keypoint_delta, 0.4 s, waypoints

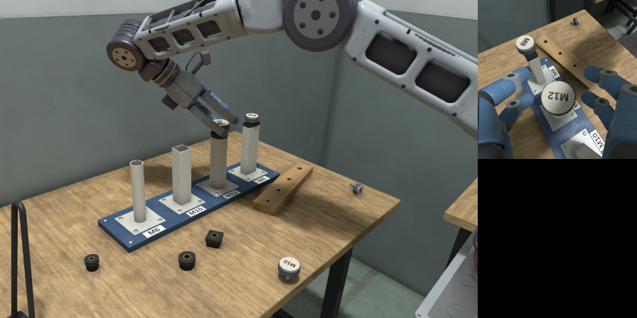R -19 310 841, 73 65 21, 28 -1 -96, 63, tips 18 -40 147, 18 40 146, -18 39 147, -18 -40 147. Base. Camera 1261, 2 44 90, 100 -6 0

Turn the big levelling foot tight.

R511462505472528493484517488t500500500i500500500m500500500r500500500
